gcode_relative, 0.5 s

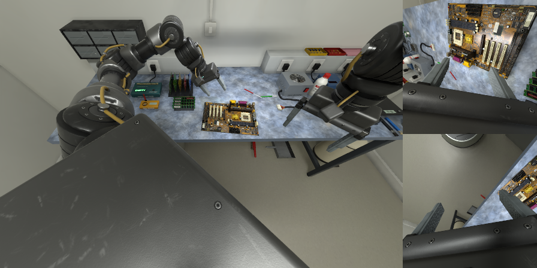R 456 -18 1143, 0 0 -100, 0 100 0, 110. L 527 368 1037, 40 -42 -82, -40 72 -57, 77. Camera 100 51 1450, 40 39 -83, 70 -72 0

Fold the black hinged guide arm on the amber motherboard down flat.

T2 G91 G1 X52.8 Y-24.9 Z-29.4 A13.1 B12.9 C4.6 S33.7
